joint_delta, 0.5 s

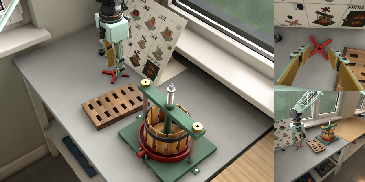R joints -27 59 75 0 46 34, 875 437 50, 0 0 -100, -11 -99 0, 64. Torso joints 158. Base. Camera 319 -409 906, 44 55 -71, 78 -63 -1

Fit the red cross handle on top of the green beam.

R500515497501489500472 B500500500
